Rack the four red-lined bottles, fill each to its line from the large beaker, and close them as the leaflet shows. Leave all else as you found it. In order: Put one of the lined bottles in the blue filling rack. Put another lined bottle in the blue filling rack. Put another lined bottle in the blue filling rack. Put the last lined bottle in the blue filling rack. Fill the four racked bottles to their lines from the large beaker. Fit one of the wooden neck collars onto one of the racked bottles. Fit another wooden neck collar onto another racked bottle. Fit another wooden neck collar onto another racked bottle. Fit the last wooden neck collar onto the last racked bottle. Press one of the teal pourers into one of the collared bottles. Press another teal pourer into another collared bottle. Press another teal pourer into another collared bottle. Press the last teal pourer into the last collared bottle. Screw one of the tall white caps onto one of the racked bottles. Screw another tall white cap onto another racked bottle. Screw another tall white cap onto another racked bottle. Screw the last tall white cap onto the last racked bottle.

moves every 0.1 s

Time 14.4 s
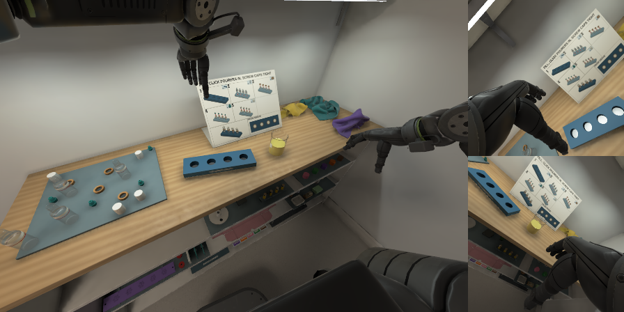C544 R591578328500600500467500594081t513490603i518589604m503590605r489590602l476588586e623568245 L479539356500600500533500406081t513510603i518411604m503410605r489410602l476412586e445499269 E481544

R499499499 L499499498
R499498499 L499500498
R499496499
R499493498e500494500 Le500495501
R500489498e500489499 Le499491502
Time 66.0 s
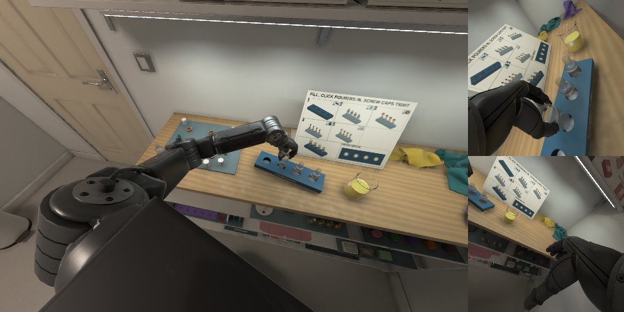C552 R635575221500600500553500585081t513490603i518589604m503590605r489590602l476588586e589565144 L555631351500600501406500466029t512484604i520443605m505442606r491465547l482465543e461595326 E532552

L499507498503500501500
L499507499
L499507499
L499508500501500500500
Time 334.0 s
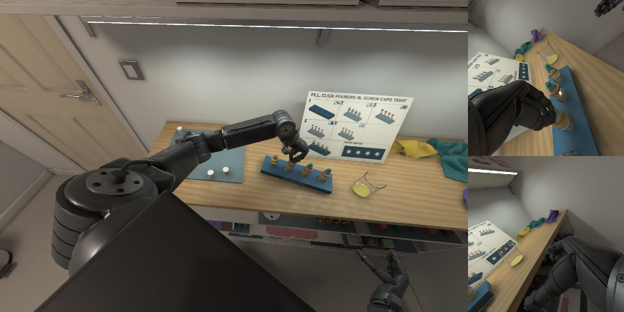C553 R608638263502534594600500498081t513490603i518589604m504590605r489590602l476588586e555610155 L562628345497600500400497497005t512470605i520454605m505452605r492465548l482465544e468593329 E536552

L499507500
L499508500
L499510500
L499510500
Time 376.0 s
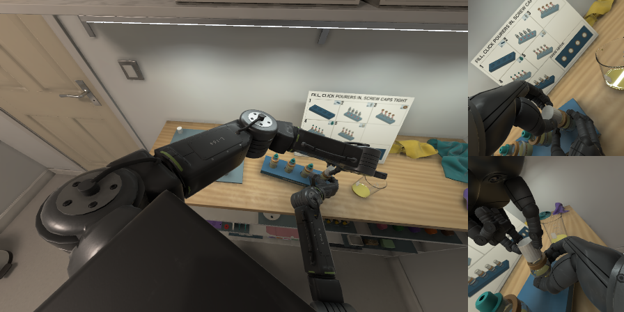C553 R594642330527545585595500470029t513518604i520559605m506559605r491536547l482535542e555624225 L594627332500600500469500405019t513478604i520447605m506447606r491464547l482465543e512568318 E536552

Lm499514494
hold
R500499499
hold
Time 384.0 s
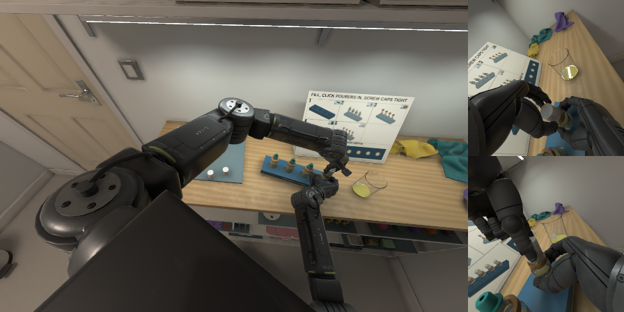C553 R594641330527545585595500470029t513518604i520559605m505559605r491536547l482535542e555624225 L594628331498600499408498460031t512482604i520438606m505439605r492465549l482466544e500566329 E536552

L502498499502426499500r500501502l500501502e537501472
L501497499502435499500r500500502l500500501
L500498499502451500500i500501500l500500501
L499498499502469500500
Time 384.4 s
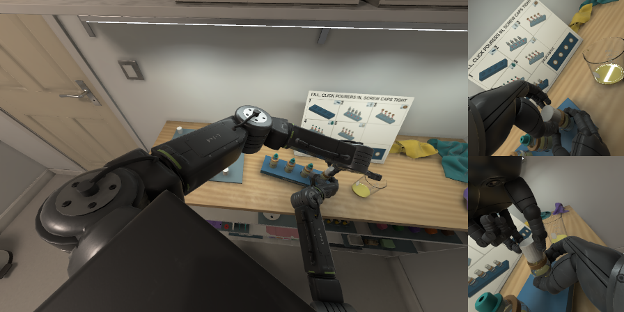C553 R594641331527545585595500470029t513518604i520559605m505559605r491536547l482535542e555624225 L594627331500600499459499409032t512483604i520438605m505439605r492466553l482467547e509567322 E536552

Lr500500502l500500501
Ll500500501
Ll500500501
Lr500501501l501500502
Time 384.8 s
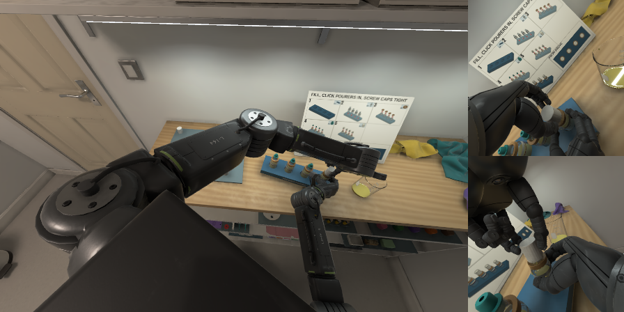C553 R594641331527545585595500470029t513518604i520559605m505559605r491536547l482535542e555624225 L594627331500600500467500405032t512483604i520439605m505439605r492466555l482467548e512567319 E536552

L499499499500499500500
hold
hold
Li500499500
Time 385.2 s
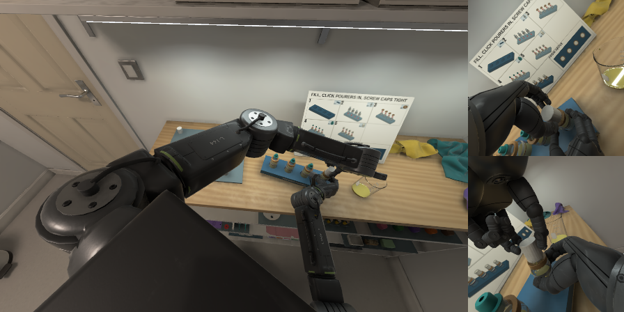C553 R594641331527545585595500470029t513518604i520559605m505559605r491536547l482535542e555624225 L594627331500600500468500405032t512483604i520439605m505439605r492467555l483467550e512567319 E536552

L499500499500501500500t500495500i500504500m500505500
L499500500500502500500
L499500500500503500500m500505500
L499499500500503500500t500499500i500504500m500505500
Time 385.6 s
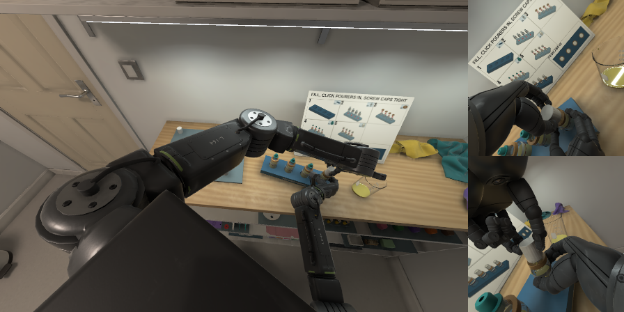C553 R594641331527545585595500470029t513518604i520559605m505559605r491536547l482535542e555624225 L594627331500600500466500406024t512479604i520443605m505443605r492467555l483467550e512567319 E536552

L499499499500503500500t500501500m500502500
L499499499500506500500i500504500m500499500
L499499499500521500500t500498499i500499500m500501499
L499500499500539500500t501488498i499503499m500506498r500499499l500500499
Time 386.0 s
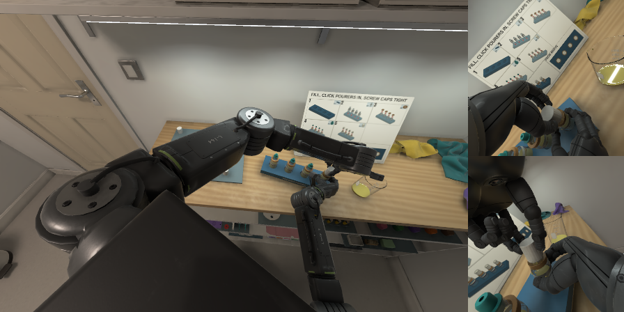C553 R594641331527545585595500470029t513518604i520559605m505559605r491536547l482535542e555624225 L594627331500600500456500410023t512480604i520444605m505444605r492467555l483467550e511567320 E536552

L499500499500553500500t502481495i499507498m500510497r500500497l500500498
L498499499500560499500t502478493i499511497m500511496
L498499499499563499500t501478493m500511496l500500498
L499499499499564499500r500500498l500500498
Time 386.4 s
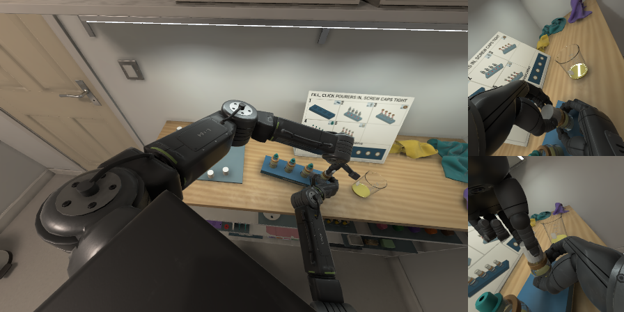C553 R594641330527545585595500470028t513518604i519559605m505559605r491536547l482535542e555624225 L594628331498600500417499445019t514477604i520445605m505446605r492467553l482467548e502567327 E536552

L500499500499564499500t500479493i498510497r500500498
L500499501499563498500m499512495r500500498l500500498
L501499502499563498500
L501499501499561497500r500500498l500499498
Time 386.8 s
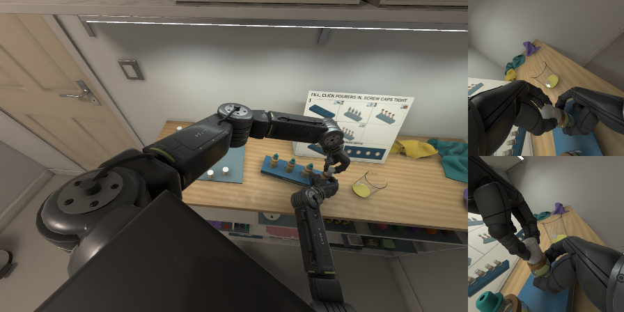C553 R594641331527545585595500470029t513518604i520559605m505559605r491536547l482535542e555624225 L594628331497600501401497516019t514477604i520445605m505446605r492467550l482467545e500569328 E536552

L500498498499546497500
L500498497499528497500
Lm500511495r499499499l500499499
L499498498
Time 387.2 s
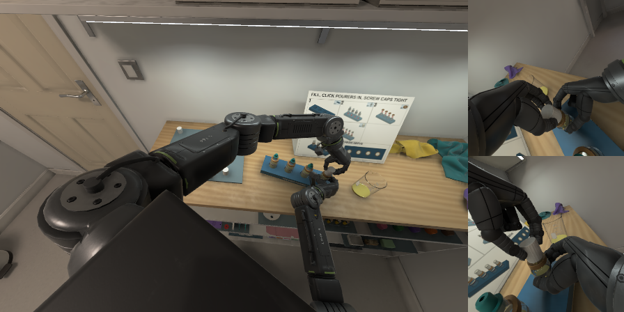C553 R594641330527545585595500470029t513518604i520559605m505559605r491536547l482535542e555624225 L594628331499600500412499547019t514477604i520445605m505446605r492466549l482465544e505572323 E536552

hold
Lt499479492r500499499l500500499
Lt499484495i499508498m500508497
L499499498500495500500t500495499i500503499m500503499
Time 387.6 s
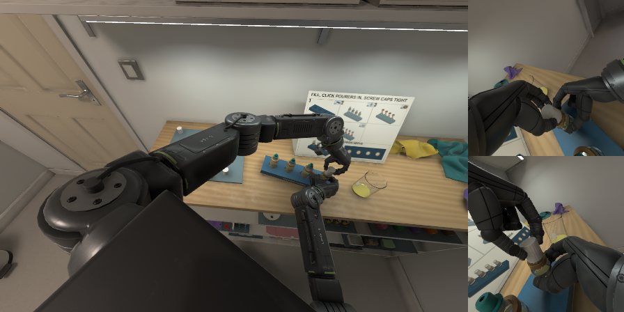C553 R594641330527545585595500470029t513518604i520559605m505559605r491536547l482535542e555624225 L594628331499600500412499547019t513477604i520444605m505446605r492465548l482465543e505572323 E536552

L499499499500488500500t500501500i500499500m500499500r500501501l500500501e492496507
L499499499500471500500t500501500i500499500m500499500l500500501
L498499500500455500500t500501500i500498500m500498500
L498500498500443500500t500502500i500498500m500498500e482486515
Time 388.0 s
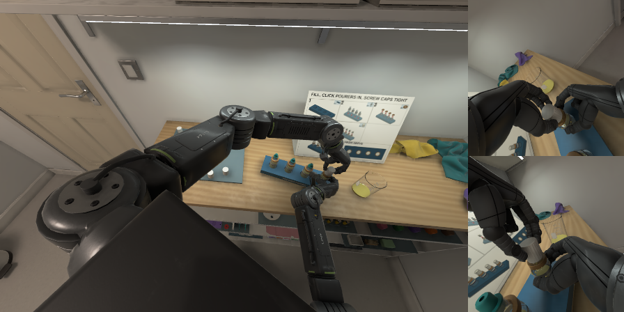C553 R594641330527545585595500470029t513518604i520559605m505559605r491536547l482535542e555624225 L594628331498600501402498518024t513479604i520442605m505443606r492466549l481465544e501570327 E536552

L498499497499436499500t500504500i500496500m500495500r500500501l500500501
L500499496499432498500i499495500r500500503l501502502
L501498498500429498500r500501503l500501502
L502498499501427498500i500499500r500501503l501502503e527502481
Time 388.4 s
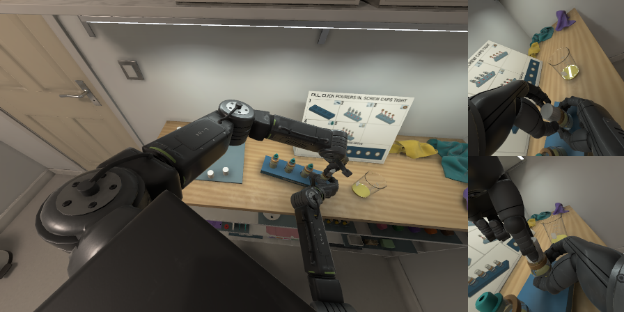C553 R594641330527545585595500470028t513518604i520559605m505559605r491536547l482535542e555624225 L594628331498600498413497450032t513483604i520437605m505439606r492467551l482467546e500567328 E536552

L501498500502426499500i500501500m501499500r500500502
L501498500502437499500r500500502l501501502e539501470
L500498499502452500500
L499498498502470500500r500500502l500500501
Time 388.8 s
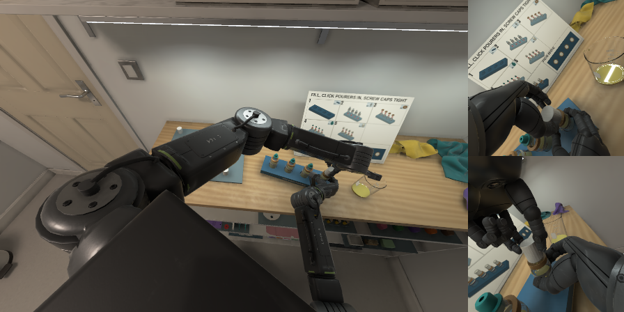C553 R594641331527545585595500470028t513518604i520559605m505559605r491536547l482535542e555624225 L594628331500600499460499408032t513483604i520438605m506438606r492467554l482468548e509568321 E536552

Ll500500501
Ll500500501
Lr500499501l500500501
hold
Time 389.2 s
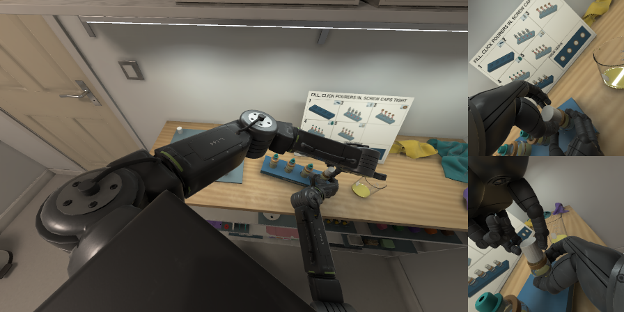C553 R594642331527545585595500470028t513518604i520559605m505559605r491536547l482535542e555624225 L594628331500600500468500405032t513483604i520438605m506438606r492467555l482468549e512568318 E536552

hold
hold
hold
L499500500
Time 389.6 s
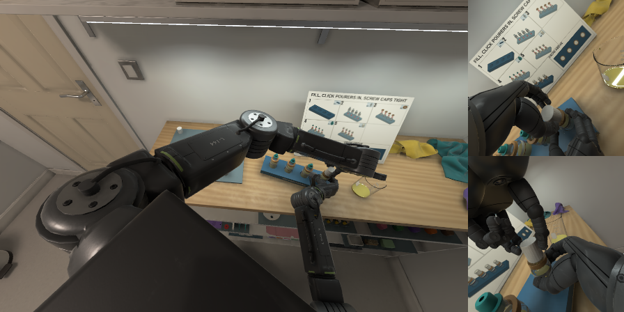C553 R594642331527545585595500470028t513518604i520559605m505559605r491536547l482535542e555624225 L594628331500600500468500405032t513483604i520438605m506438606r492466556l482468550e512568318 E536552

hold
hold
hold
L499500499500501500500t499497500i500504500m500505500
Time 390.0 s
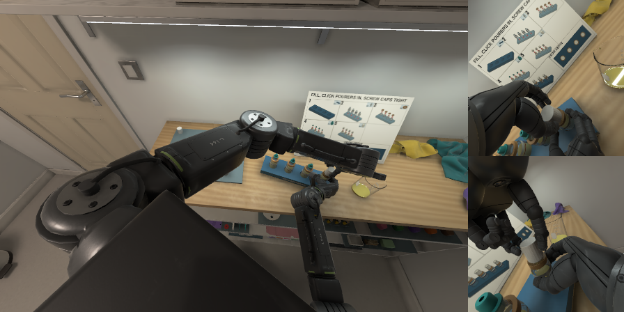C553 R594642331527545585595500470028t513518604i520559605m505559605r491536547l482535542e555624225 L594628331500600500468500405032t513483604i520438605m506438606r492466556l482468550e512568318 E536552

L499500499500502500500t499495500i500505500m500506500
L499500499500503500500i500505500m500506500
L499499500500503500500t500496500i500505500m500506500
L499499500500503500500t500501500i500505500m500506500
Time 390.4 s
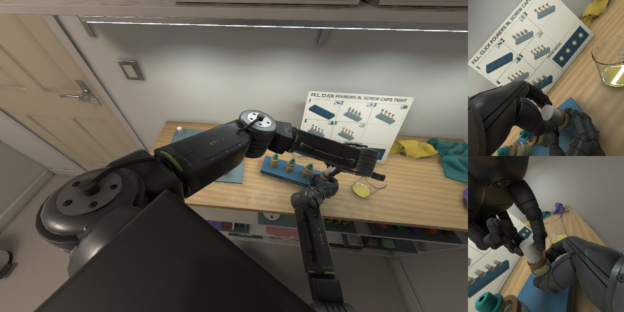C553 R594642331527545585595500470028t513518604i520559605m505559605r491536547l482535542e555624225 L594628331500600500466500406023t512480605i520444606m506445606r492466556l482468550e512568319 E536552

L499499500500506500500i500503500m500501499
L499499499500521500500t501490498i500503499m499504498r500500499l500499500
L499500499500539500500t501479495i499506498m499507497r500500497l501499498
L499500499500553500500t502474491i498510496m499511495e469495526
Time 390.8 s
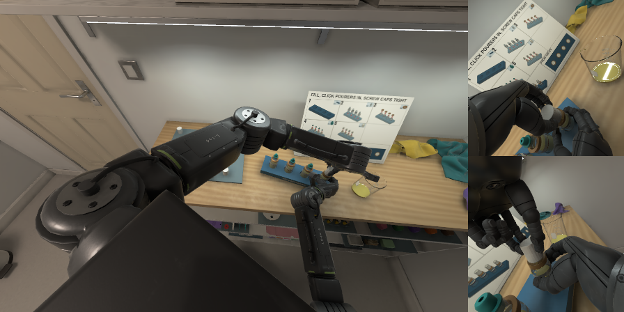C553 R594642331527545585595500470029t513518604i520559605m505559605r491536547l482535542e555624225 L594628331499600500451500413021t513479604i520445605m505446605r492466555l482467549e509568322 E536552

L498499499499560499500t501476492i498511496l501500498
L498499499499563499500t501476492i498513496m500513495r500500498l500500498
L498499499499564499500t501477492i499513496r500500498l500500498
L499499500499564499500r500500498l500500498
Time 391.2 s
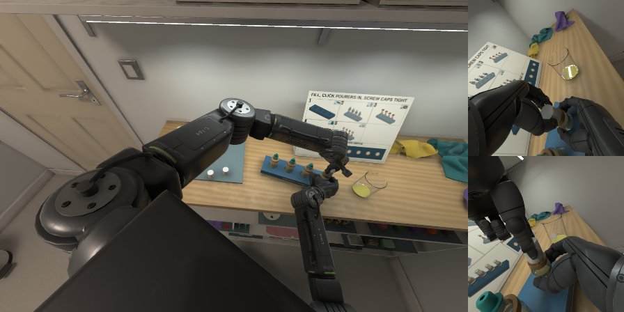C553 R594641330527545585595500470028t513518604i520559605m505559605r491536547l482535542e555624225 L594628331498600500408498460019t513478604i520445605m505446606r492466552l482467546e500566329 E536552

L500499501499564498500
L501499502499564498500r500500498l500500498
L501499501499561497500
L500498498499546497500
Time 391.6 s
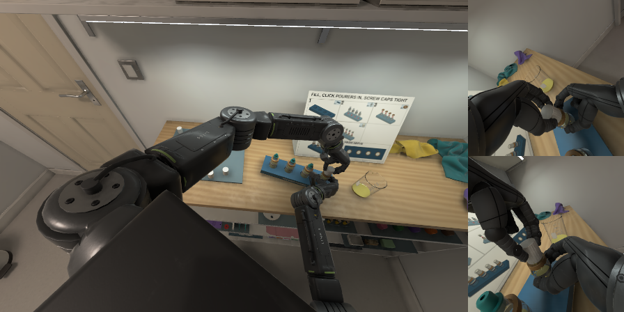C553 R594641331527545585595500470029t513518604i520559605m506559605r491536547l482535542e555624225 L594628332497600501405497532019t513477604i521445605m505446606r492466549l482467544e501570326 E536552

Lt500477492r500499498l500499499
L499498496499513498500
hold
hold
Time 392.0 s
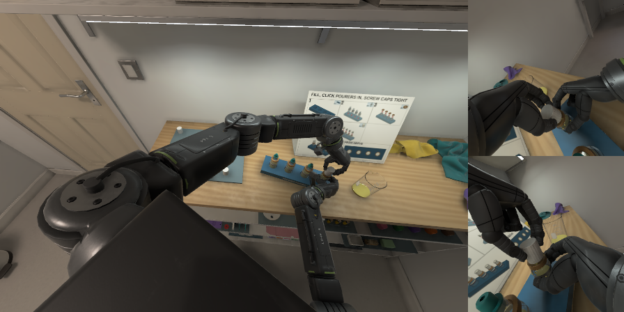C553 R594641330527545585595500470029t513518604i520559605m505559605r491536547l482535542e555624225 L594628331500600500412500548019t512477604i521445605m505446606r492465548l482466543e505572323 E536552

hold
L499499499r499499499l500499499
hold
L499499499500499500500t501482495i498509498m500510496r500499500
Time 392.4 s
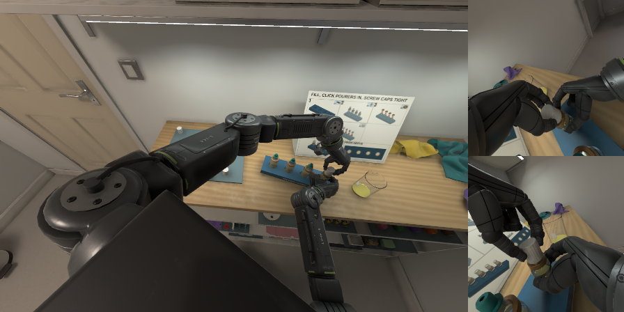C553 R594641330527545585595500470029t513518604i520559605m505559605r491536547l482535542e555624225 L594628331500600500412500548019t512477604i521445605m505446606r491465547l482465543e505572323 E536552

L499499499500495500500t500494499i499503499m500503499r501500500l500501501
L499499499500488500500t500501500i500499500m500499500r501501501e492496507
L499499500501471500500t500501500m500499500
L499499499500455500500t500501500i500498500m500498500
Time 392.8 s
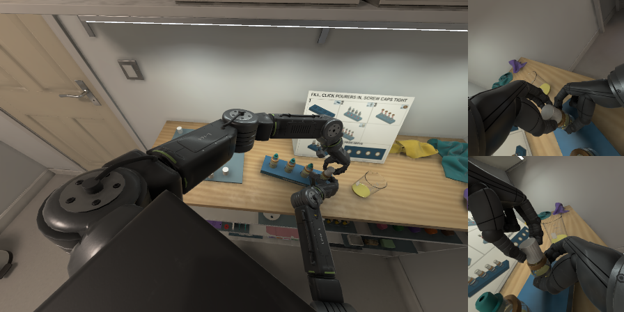C553 R594641331527545585595500470029t513518604i520559605m506559605r491536547l482535542e555624225 L594628331499600501405499532023t512480605i521443606m505444606r492466548l482466543e503571325 E536552

L498500498500443500500t500502500i500498500m500498500e482484516
L498499496499437499500t501505500i500495500m500493500r500500501l500500501
L499499496499433498500t501504500i499495499m500495499r499500503l501501503
L501498498500430498500r499501503
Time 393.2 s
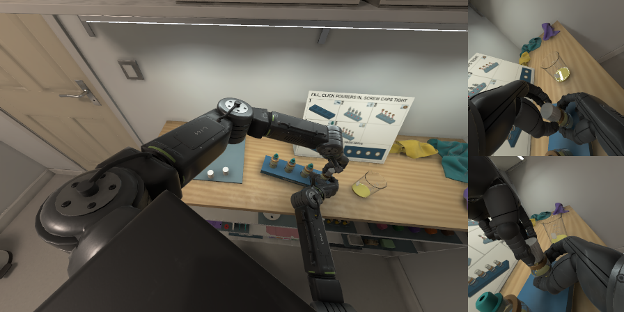C553 R594641330527545585595500470028t513518604i520559605m505559605r491536547l482535542e555624225 L594629331498600499405497468032t513483605i520438605m505438606r492466550l482467545e499567329 E536552

L502498499501427498500i499499500r499501505l501502503
L502497500502426499500t500499500r500500504l500500504e536502472
L501497499502435499500l500500503
L500497499502451500500
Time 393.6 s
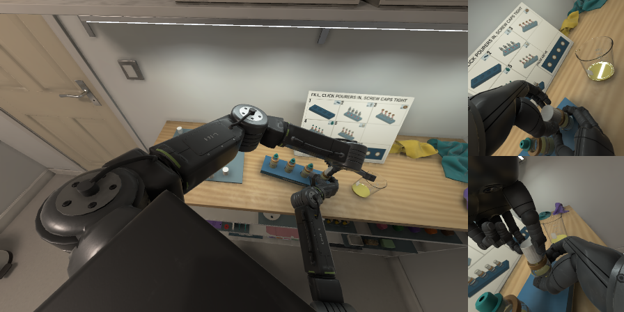C553 R594641331527545585595500470028t513518604i520559605m505559605r491536547l482535542e555624225 L594628331500600499450499413032t513483605i520438605m505438605r492466554l482467549e507567323 E536552

L499498499502469500500r500500501l500500501
L498499499501483501500
L498500499
hold
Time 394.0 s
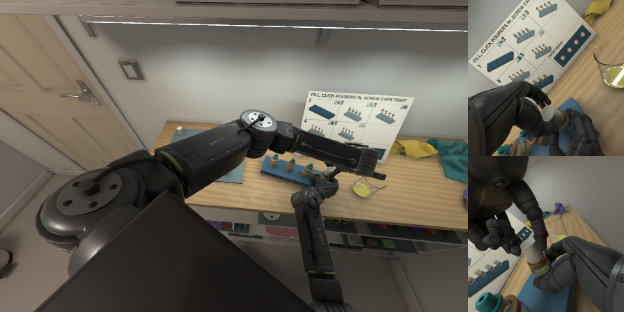C553 R594641331527545585595500470028t513518604i520559605m505559605r491536547l482535542e555624225 L594628331500600500469500405032t513483605i520438605m505438605r492466555l482467550e512568318 E536552

L499500499500499500500
hold
Lt500499500i500501500m500501500
L499499499500501500500t500495500i500505500m500505500
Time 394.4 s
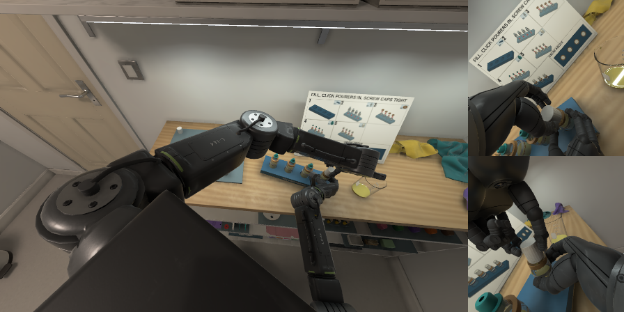C553 R594641331527545585595500470028t513518604i520559605m505559605r491536547l482535542e555624225 L594628331500600500469500405031t513482605i520439605m505439605r492466555l482467550e513568318 E536552

L499499499500502500500
Lt500495500i500505500m500505500
L499499499500503500500t500501500i500505500m500505500
L499499499500503500500i500505500m500505500
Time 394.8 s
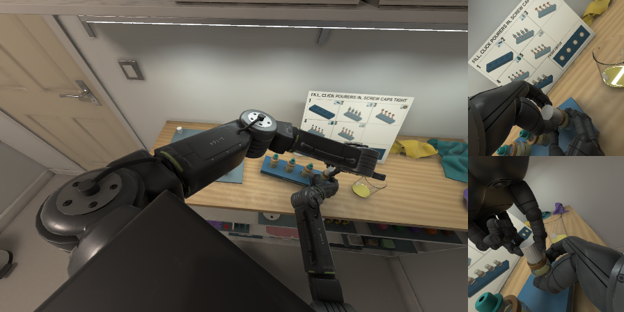C553 R594641331527545585595500470028t513518604i520559605m505559605r491536547l482535542e555624225 L594628331500600500467500405023t513480605i520444606m505444606r492466555l482467550e512568319 E536552

L499499499500504500500t500494498i500502499m500502499
L499500499500515500500t501482496i499504499m500504498r500500498l500499498
L499500500500532500500t502474492i499508497m499508496l501500498
L499499500500548500500t502475491i499511496m499510495r500500497l501500498
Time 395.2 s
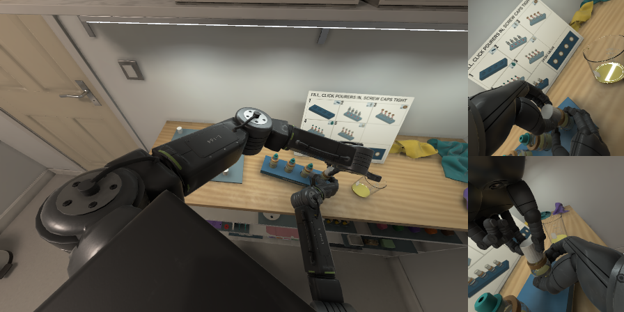C553 R594641331527545585595500470029t513518604i520559605m505559605r491536547l482535542e555624225 L594628331499600500455499411020t514477604i520444606m505445605r492466554l482467549e510568321 E536552

L498499500500558499500i499513495m500512495l501500498
L498499499500562499500t501477492i498513496r500500498
L498499499499564499500r500500498l500500498
L499499499499564499500r500500498l500500498
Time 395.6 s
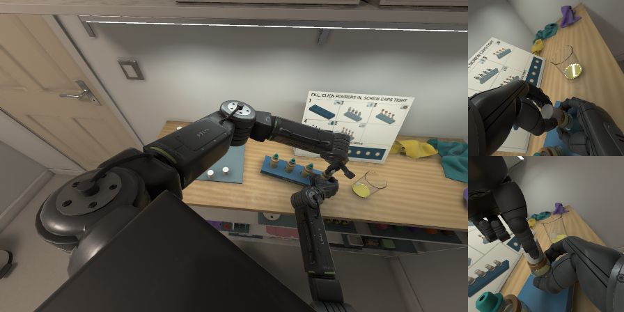C553 R594641330527545585595500470028t513518604i519559605m505559605r491536547l482535542e555624225 L594628331498600500408498461020t513477604i520445605m506445605r492466551l482467546e501567328 E536552

L500499501499564498500
L501499501499564498500r500500498l500499498
L501499502499564497500
L501498500499553497500
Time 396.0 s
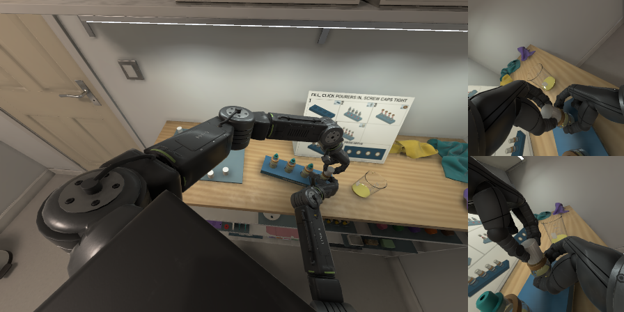C553 R594641331527545585595500470029t513518604i520559605m505559605r491536547l482535542e555624225 L594629332497600501404497526020t514477604i520445605m506445605r492466549l482466544e501570327 E536552

L500498497498535497500r500499499l500499499
hold
hold
hold
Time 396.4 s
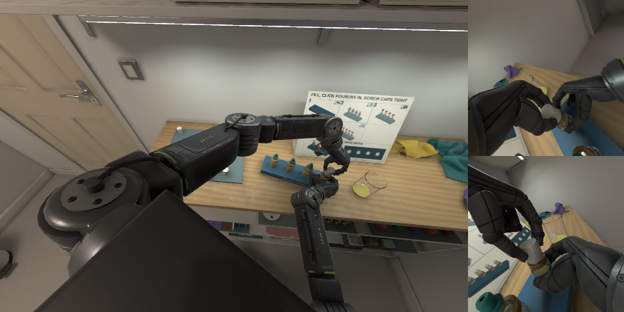C553 R594641330527545585595500470028t513518604i520559605m505559605r491536547l482535542e555624225 L594628331499600500412500547019t514477604i520445605m506445605r492465548l482465543e505573323 E536552

Lr499499499
hold
hold
hold
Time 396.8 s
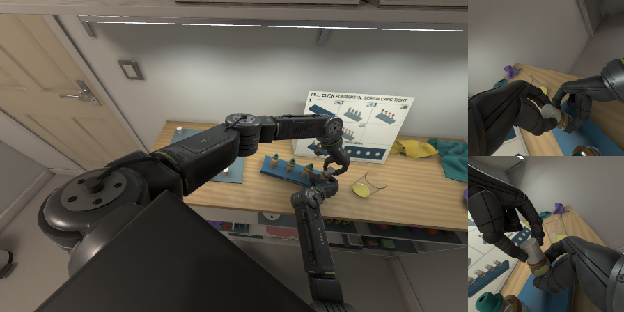C553 R594641330527545585595500470028t513518604i520559605m505559605r491536547l482535542e555624225 L594628331499600500412500547019t513477604i520445605m506445605r491465547l482465543e505573323 E536552

hold
L499498498
hold
hold
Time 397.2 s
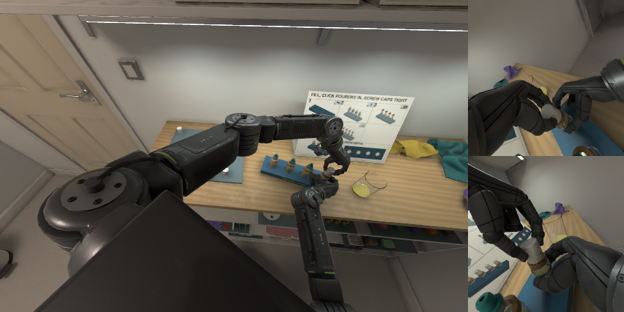C553 R594641330527545585595500470028t513518604i520559605m505559605r491536547l482535542e555624225 L594628331499600500412500547019t513477604i520445605m506445605r491465547l482465543e505572323 E536552

hold
L500498499500496499500t500483495i499509498m499508497
L500498499500488500500t500495499i500503499m500502499e491496506
L499498499501472500500t500501500i500499500m500499500
